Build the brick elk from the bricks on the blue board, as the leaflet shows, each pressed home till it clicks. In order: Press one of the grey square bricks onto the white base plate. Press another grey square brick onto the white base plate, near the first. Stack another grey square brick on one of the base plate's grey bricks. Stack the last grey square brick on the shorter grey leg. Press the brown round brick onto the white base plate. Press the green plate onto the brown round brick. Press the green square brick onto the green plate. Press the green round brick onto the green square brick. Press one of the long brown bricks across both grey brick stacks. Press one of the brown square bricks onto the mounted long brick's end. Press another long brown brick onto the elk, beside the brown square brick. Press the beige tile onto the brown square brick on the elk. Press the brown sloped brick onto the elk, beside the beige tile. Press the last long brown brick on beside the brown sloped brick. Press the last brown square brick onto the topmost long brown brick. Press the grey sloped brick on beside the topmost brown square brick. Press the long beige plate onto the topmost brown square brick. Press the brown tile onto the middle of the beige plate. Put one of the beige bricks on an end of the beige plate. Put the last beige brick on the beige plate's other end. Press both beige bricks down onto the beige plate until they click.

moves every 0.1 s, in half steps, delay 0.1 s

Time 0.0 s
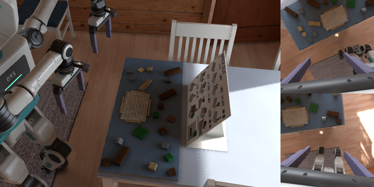C547 R431735461500600500459500409128e394679397 L453735555500600500459500409128e398684602

hold
B500500503
B500500510
B500500520
L499500502 B500500531
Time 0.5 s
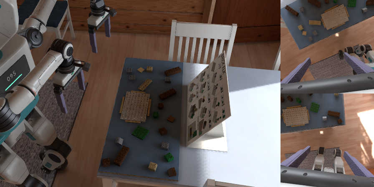C547 R431735463500600500461500408128e395679397 L452735557500600500461500408128e396684603

B500500541
R501500503 L499500502 B500500549
B500500557
L499500502 B500500564
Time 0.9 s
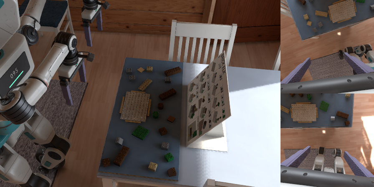C547 R433735478500600500476500403128e408679408 L439735573500600500476500403128e375684610

B500500569
B500500574
B500500577
B500500579
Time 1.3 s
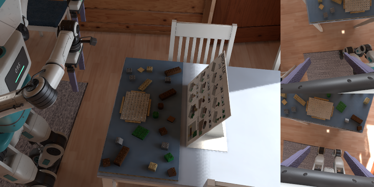C547 R433735496500600500495500400128e419679420 L419735591500600500495500400128e354684614

B500500579
B500500578
B500500575
B500500572
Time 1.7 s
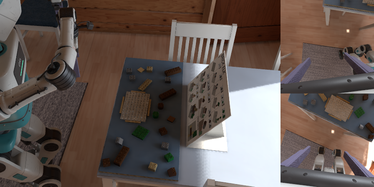C547 R427735517500600500519500402128e432679441 L391735607500600500519500402128e322684614

B500500567
B500500561
B500500554
B500500545
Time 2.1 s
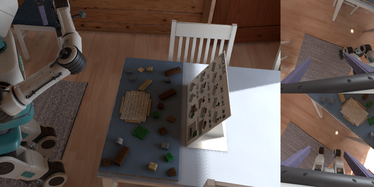C547 R418735534500600500538500408128e438679460 L365735614500600500538500407128e295684607

B500500536
R501500498 B500500527
L503500499 B500500517
R501500498
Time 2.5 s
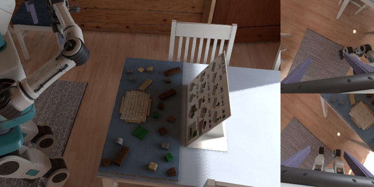C547 R412735541500600500548500412128e440679473 L351735616500600500548500412128e280684600

B507500501
B518500499
B532500500
B543500500
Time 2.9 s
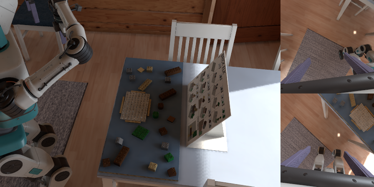C547 R418735544500600500548500412128e447679476 L357735619500600500548500412128e286684604

B552500500
B558500500
B562500500
B563500500
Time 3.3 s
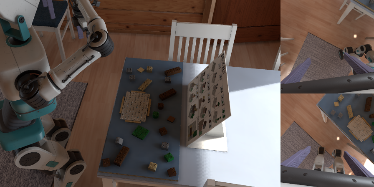C547 R437735555500600500548500412128e463679484 L376735630500600500548500412128e302684612

B561500500
B556500500
B548500500
B538500500
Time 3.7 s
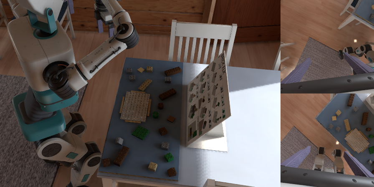C547 R460735567500600500548500412128e486679497 L400735642500600500548500412128e325684625

B527500500
B514500500
B504500497
B499500487
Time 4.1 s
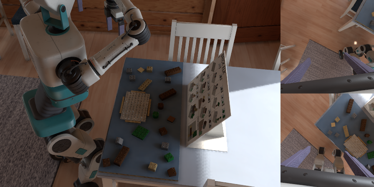C547 R469736572500600500548500412128e497679503 L409735647500600500548500412128e337684631

B499500472
R503500499 L504500500 B500500458
B500500447
R503500499 L503500499 B500500438
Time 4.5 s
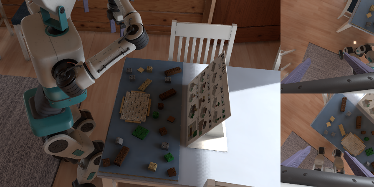C547 R474735565500600500539500408128e496679496 L421735645500600500539500408128e346684635

R501500498 B501500431
B501500427
B500500428
B500500431
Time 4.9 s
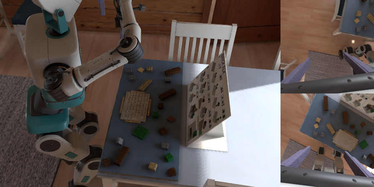C547 R484735547500600500519500402128e491679475 L449735637500600500519500402128e372684643

B500500437
B500500446
B500500458
B500500471
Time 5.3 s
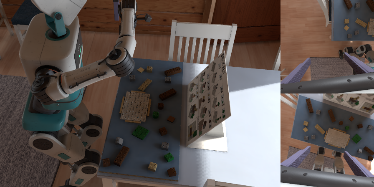C547 R488735531500600500501500400128e482679458 L470735625500600500500500400128e398684646

R499500502 L499500502 B500500485
L496500503
hold
R499500502 L500500500
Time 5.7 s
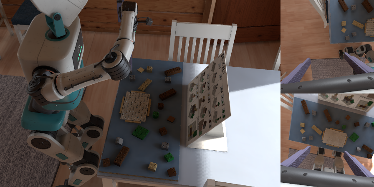C547 R489735527500600500497500400128e479679453 L474735623500600500496500400128e405684645

hold
hold
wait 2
L503502499
L507506499499498497500
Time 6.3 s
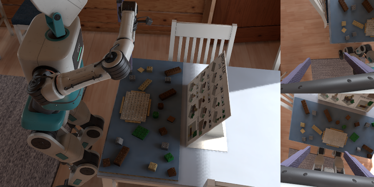C547 R489735527500600500497500400128e479679454 L474735622500600500497500400128e405684645

L514510499498496495500
L520516497498494495500
L526522498499490493500
L534526496497488489500e504504502
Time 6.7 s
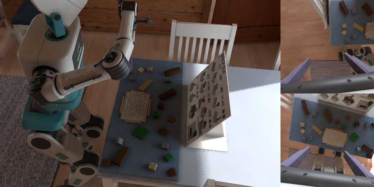C547 R489735527500600500497500400128e479679454 L477737622503600499499499400128e406685646

L540530494495488488500e504504502
L546534495496486486500e507510504
L552538492495484484500e509514505
L556542489492484482500e509516505
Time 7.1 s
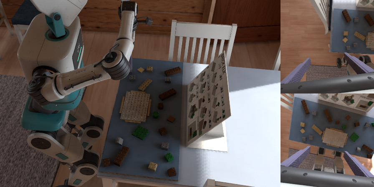C547 R489736527500600500497500400128e479679454 L486744621511599497509496400128e407687646

L558546486490482481500e508520507
L561546483489482478500e509516505
L563546480487482477500
L563546475486482476500
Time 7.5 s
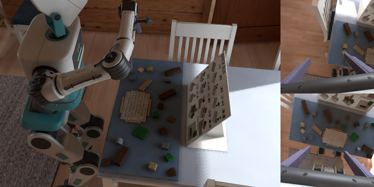C547 R489735527500600500497500400128e479679454 L498754618526596493521487403128e410691648

L564546466482482474500
L560546460478482474500
L557544454475484475500
L553540445470486475500
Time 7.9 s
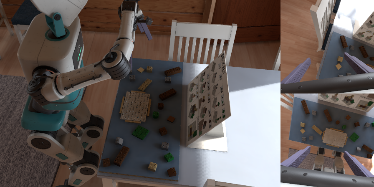C547 R489735527500600500497500400128e479679454 L513765610546587484531467411128e414698649

L546534436469488474500
L540522435467490473500
L538502439469494469500
L539476453475500462500
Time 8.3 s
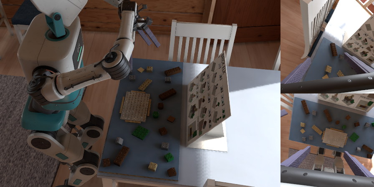C547 R489735527500600500497500400128e479679454 L522771598562573471530444422128e415703650

L535450469486506458500e496504500
L526434482498512458500e483498502
L516428484502516458500
L500432479505522462500
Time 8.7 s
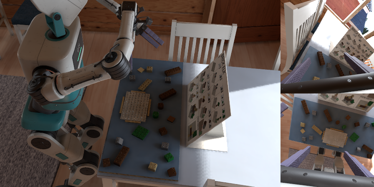C547 R489735527500600500497500400128e479679454 L530762591578549461508430429128e414704650

L486438472506526467500
L473450465506528472500e480496498
L458464459506532476500e472506501
L445478454509536480500e472506501
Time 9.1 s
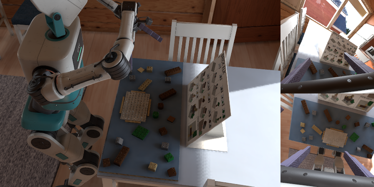C547 R489736527500600500497500400128e479679454 L526748584579528445474436428128e408702650

L437494452510540485500e479504500
L434506446514544487500e491510500
L431514442518548487500e499514502
L429520441523552487500e510518503
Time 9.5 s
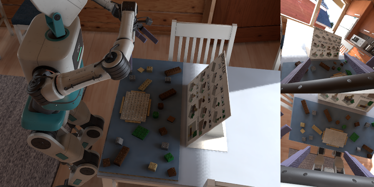C547 R489736527500600500497500400128e479679454 L514747574565525428449445434128e405703649

L429532446527556487500e523518503
L433546459532556488500e532520504
L438554476535554490500e536518501
L445560493540550490500e536516501
